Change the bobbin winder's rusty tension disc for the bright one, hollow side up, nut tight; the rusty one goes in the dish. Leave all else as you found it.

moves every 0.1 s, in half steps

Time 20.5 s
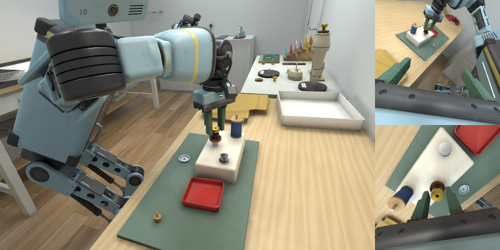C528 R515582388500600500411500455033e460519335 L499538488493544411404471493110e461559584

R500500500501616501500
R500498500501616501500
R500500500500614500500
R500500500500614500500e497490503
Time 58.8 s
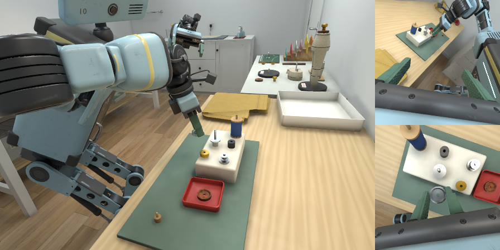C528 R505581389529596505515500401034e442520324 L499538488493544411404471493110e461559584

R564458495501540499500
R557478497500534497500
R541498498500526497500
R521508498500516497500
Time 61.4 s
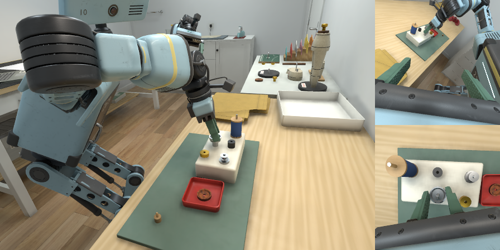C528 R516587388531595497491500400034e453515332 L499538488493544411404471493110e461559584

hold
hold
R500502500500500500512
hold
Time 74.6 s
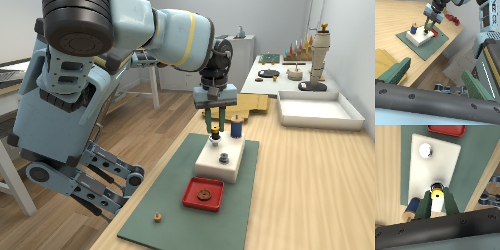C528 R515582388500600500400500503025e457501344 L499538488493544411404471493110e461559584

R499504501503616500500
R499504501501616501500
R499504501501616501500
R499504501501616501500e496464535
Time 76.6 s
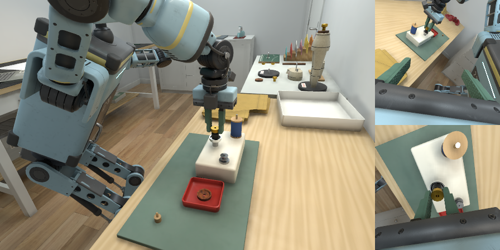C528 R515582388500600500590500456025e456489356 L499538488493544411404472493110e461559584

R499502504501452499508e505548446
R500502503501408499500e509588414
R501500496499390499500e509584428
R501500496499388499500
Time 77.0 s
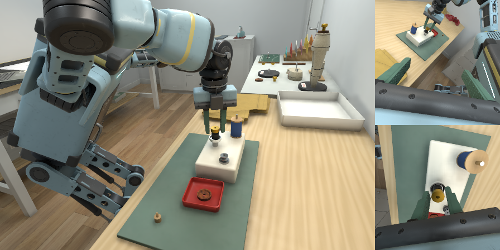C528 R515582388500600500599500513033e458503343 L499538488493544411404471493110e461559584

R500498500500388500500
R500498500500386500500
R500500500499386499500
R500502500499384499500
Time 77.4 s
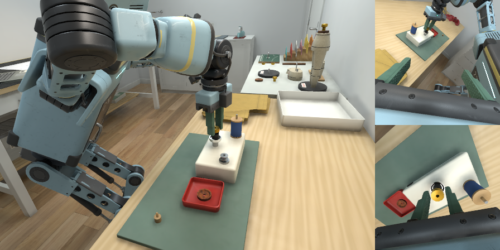C528 R515582388500600500555500583033e458508339 L499538488493544411404471493110e461559584

R500500500497384500500
R500500500499386501500e504524490
R500500500500386500500
R500500500500386500500
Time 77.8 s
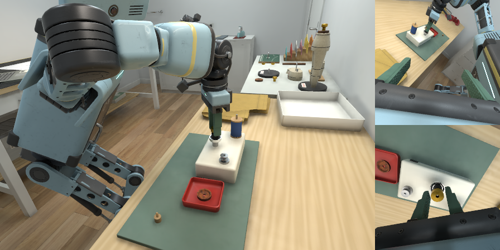C528 R515582388500600500472500596033e459513337 L499538488493544411404471493110e461559584

R500500500499386499500
R500500500499384499500
R500500500497384500500
R500500500497386500500e506518494
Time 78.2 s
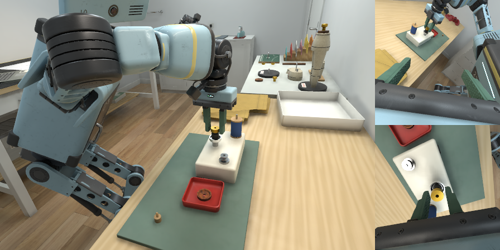C528 R515582388500600500408500540033e459515336 L499538488493544411404471493110e461559584

R500500500500386500500
R500502500500386500500
R500500500499386499500
R500500500499386499500
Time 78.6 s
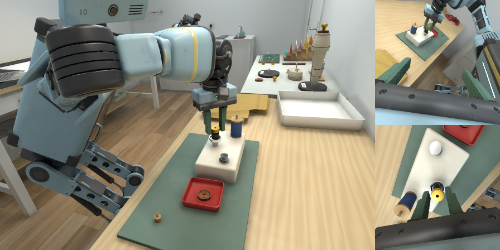C528 R515582388500600500410500456033e460518335 L499538488493544411404471493110e461559584

R500500500499386499500e501514496
R500500500499384499500
R500500500499386501500
R500500500499386501500
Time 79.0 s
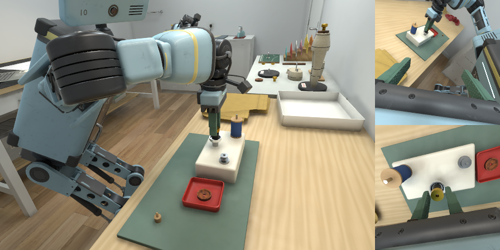C528 R515582388500600500476500403033e460521334 L499538488493544411404471493110e461559584

R500502500499384499500e503514497
R500500500499400499483
R500500500500482500500
R500498500503568500500
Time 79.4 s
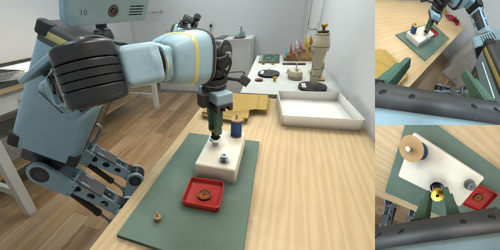C528 R515582388500600500532500405025e460522334 L499538488493544411404471493110e461559584

R500498500503608500500e499494501
R500498500501616501500
R500498500501616501500
R500498500501616501500e499492501
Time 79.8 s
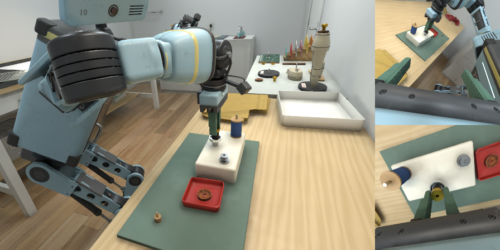C528 R515582388500600500450500413025e460520335 L499538488493544411404471493110e461559584

R501498499503614500500
R501498499503614500500
R501498499500616500500
R500498500500616500500
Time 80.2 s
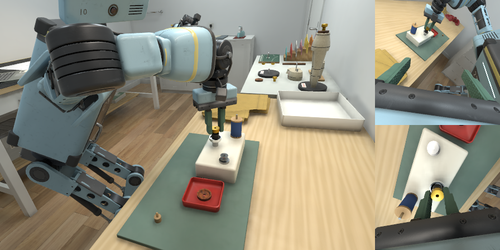C528 R515582388500600500402500482025e460517335 L499538488493544411404471493110e461559584

R500498500500614500500e497490503
R499498499501614501500
R499498499503614500500
R499498499500614500500
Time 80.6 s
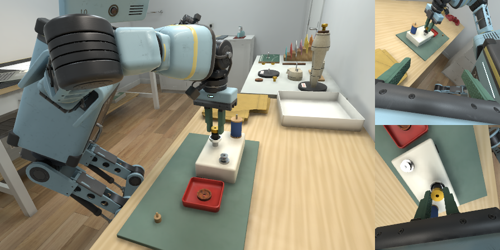C528 R515582388500600500423500563025e459515336 L499538488493544411404471493110e461559584

R499498499501614501500e500490506
R499498499501616501500
R497498500501616501500
R497498500501614501500
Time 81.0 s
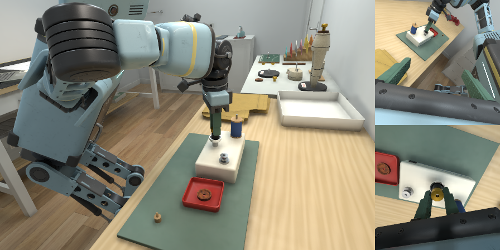C528 R515582388500600500499500600025e459512338 L499538488493544411404471493110e461559584

R499498501501614501500
R499498501503616500500
R499498501503616500500
R499498501503614500500e496484507
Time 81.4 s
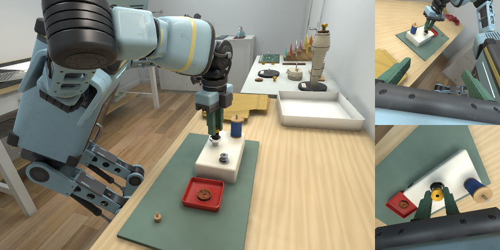C528 R515582388500600499576500566025e458506341 L499538488493544411404471493110e461559584

R499498501503614500500
R499498501503614500500
R499498501503616500500
R500498503501606499500
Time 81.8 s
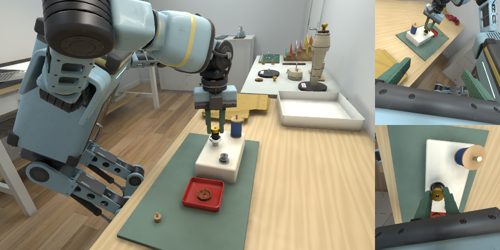C528 R515582388500600500599500484025e458502343 L499538488493544411404471493110e461559584

R500498503501566499500
R500498503500522500500
hold
hold
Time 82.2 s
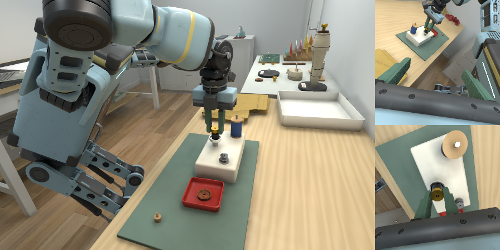C528 R515582388500600500590500456025e457500345 L499538488493544411404471493110e461559584

R500500503500452500510
R500500503500402500508
R500500500499384499500
R500500497499384499500
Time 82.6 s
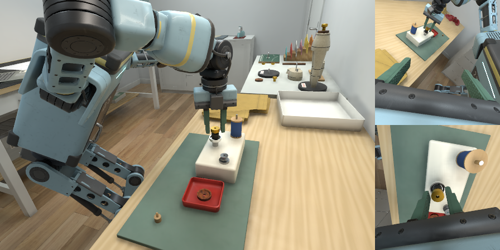C528 R515582388500600500599500512033e458503343 L499538488493544411404471493110e461559584

R500500500500386500500
R500502500500386500500e504528484
R500502500499384499500
R500500500499386499500
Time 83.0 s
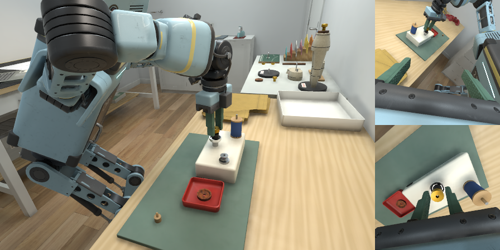C528 R515582388500600500554499584033e458509339 L499538488493544411404471493110e461559584

R500498500497386500500
R500500500499386501500
R501502499500386500500e503524489
R501500499499386499500
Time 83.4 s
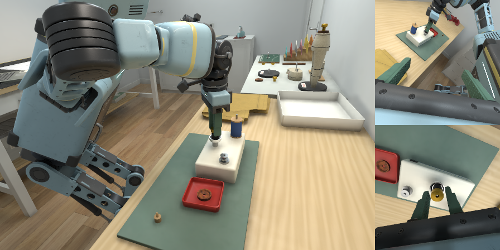C528 R515582388500600500471500596033e459513337 L499538488493544411404471493110e461559584

R499500499499386499500
R499500501499386499500
R500500500497386500500
R500500500497384500500e506520494
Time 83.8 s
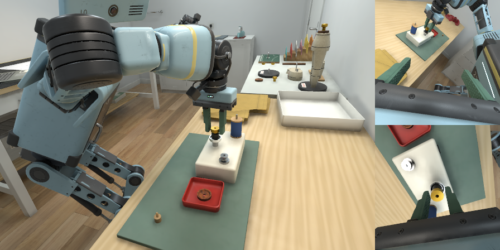C528 R515582388500600500409500541033e459515336 L499538488493544411404471493110e461559584

R500500500500384500500
R500500500500386500500
R500500500499386499500
R500500500499386499500
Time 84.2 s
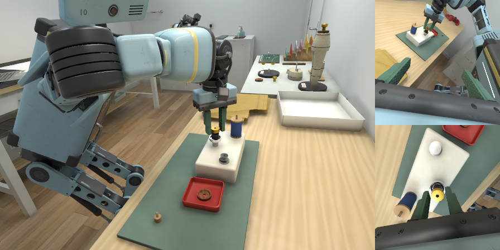C528 R515582388500600500410500456033e460519335 L499538488493544411404471493110e461559584

R500500500499384499500
R500500500499384499500e503514497
R500500500497386500500
R500500500499386501500
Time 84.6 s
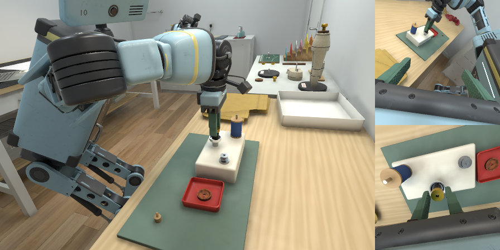C528 R515582388500600500476500403033e460521334 L499538488493544411404471493110e461559584

R500500500500386500500
R500500500500402500483e500512494
R500500500500480500500
R500500500500568500500
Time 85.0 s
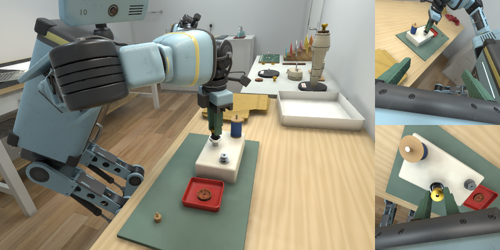C528 R515582388500600500531500405025e461523334 L499538488493544411404472493110e461559584

R500500500500608500500
R500500500501614499500e499494501
R500500500501614499500
R500500500503614500500
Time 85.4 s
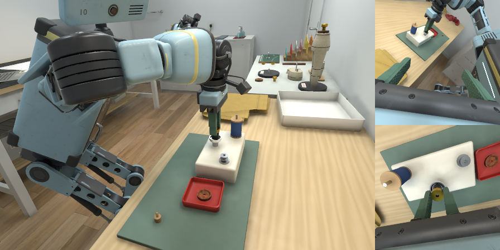C528 R515582388500600499451500413025e460520335 L499538488493544411404471493110e461559584

R500500500503616500500
R500500500503616500500e499496501
R500500500503614500500
R500500500503614500500
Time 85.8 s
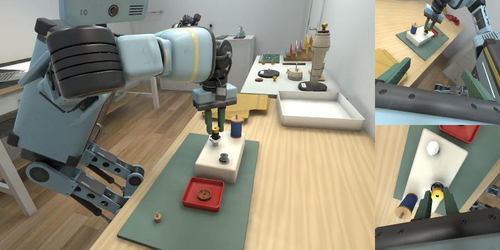C528 R515582388500600500402500482025e460518335 L499538488493544411404471493110e461559584

R500500500503616500500
R500500500501614501500
R499500499501614501500e497490503
R499500499501614501500
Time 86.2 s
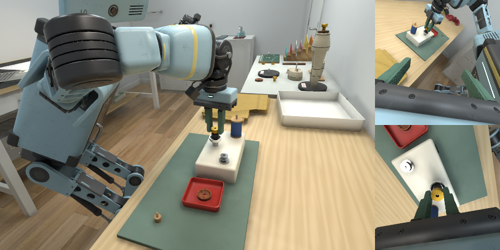C528 R515582388500600500423500564025e459515336 L499538488493544411404471493110e461559584

R499500499501614501500
R499500499501614501500
R500500500501616501500e499490504
R499500501501616501500
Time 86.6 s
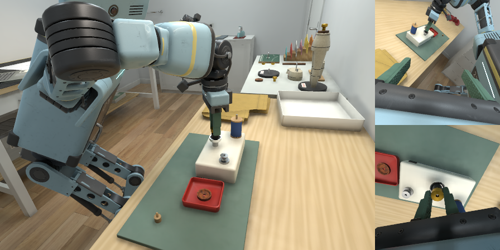C528 R515582388500600500499500600025e459512338 L499538488493544411404471493110e461559584

R499500501503614500500
R499500501503614500500
R499500501503614500500
R499500501503614500500
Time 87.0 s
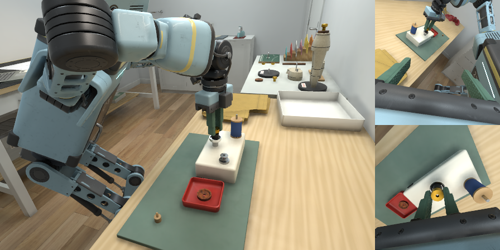C528 R515582388500600499576500566025e458507340 L499538488493544411404471493110e461559584

R499500501503614500500
R499500501503614500500
R499500501503616500500e497482511
R499500501503606500500
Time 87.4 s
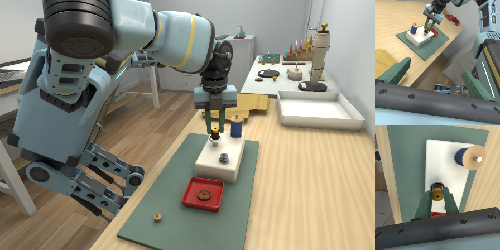C528 R515582388500600500599500484025e458502343 L499538488493544411404471493110e461559584

R500500503501566499500
hold
R500500503500504500500
hold
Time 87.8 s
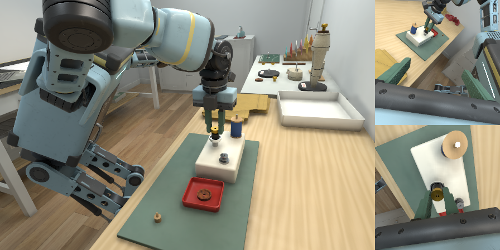C528 R515582388500600500590500456025e457501344 L499538488493544411404471493110e461559584

R499500501500490500510
R499500501500450500509
R501500501499408499500
R501502499499388499500
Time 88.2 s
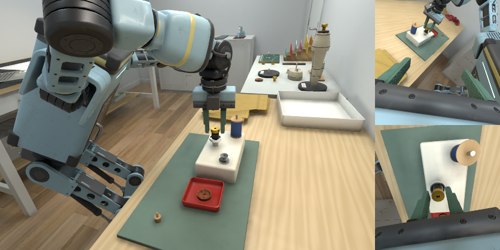C528 R515582388500600500599500490034e458503343 L499538488493544411404471493110e461559584

R500500500500384500500
R500500500500386500500
R501500499499386499500
R500500500497384500500
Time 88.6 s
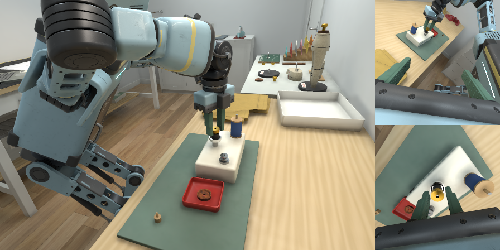C528 R515583388500600500572500569034e458508340 L499538488493544411404471493110e461559584

R500500500497384500500e504524487
R500500500500386500500
R500500500500386500500
R500500500499386499500
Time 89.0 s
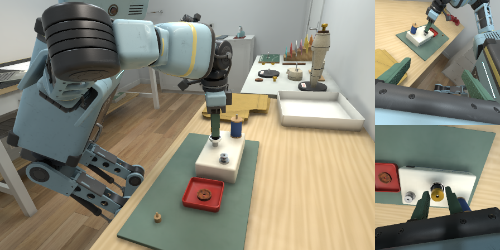C528 R515582388500600500493500600034e459512337 L499538488493544411404472493110e461559584

R500500500499386499500
R500500500497386500500
R500500500497386500500e504520493
R500500500500384500500
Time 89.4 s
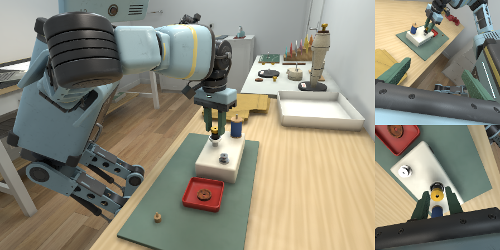C528 R515582388500600500419500559034e459516336 L499538488493544411404471493110e461559584

R500502497500384500500
R501500499499386499500
R500500500497386500500
R499500501497386500500
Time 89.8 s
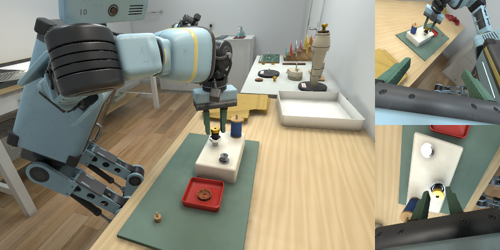C528 R515583388500600500403500476034e460518335 L499538488493544411404471493110e461559584

R499500501500386500500e503518494
R500500500500384500500
R501500499499386499500
R500500500499386499500
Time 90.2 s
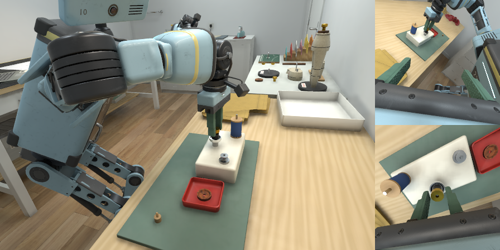C528 R515583388500600500455500411034e460521334 L499538488493544411404472493110e461559584

R500500500500384500500
R500500500500384500500e501514496
R500500500499402499482
R500500500500482500500
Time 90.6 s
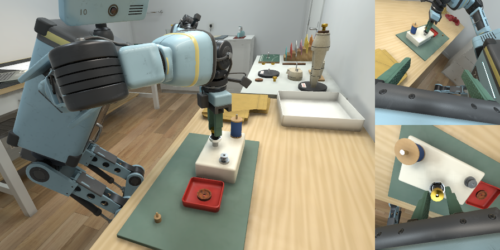C528 R515583388500600500536500407026e460523334 L499538488493544411404471493110e461559584

R500500500500568500500
R500500500500608500500e499494501
R500500500501614501500
R500500500501616501500
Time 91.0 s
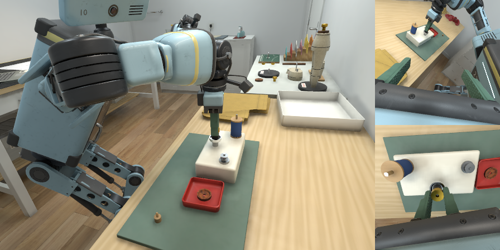C528 R515583388500600500471500404025e460521334 L499538488493544411404471493110e461559584

R500500500503616500500
R500500500503616500500e497494500
R500500500503614500500
R500500500503614500500
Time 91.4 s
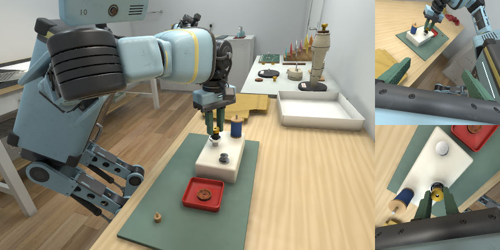C528 R515583388500600500408500461025e460519335 L499538488493544411404471493110e461559584

R500500500500614500500
R500500500500614500500e497490503
R500500500503614500500
R499500499503614500500
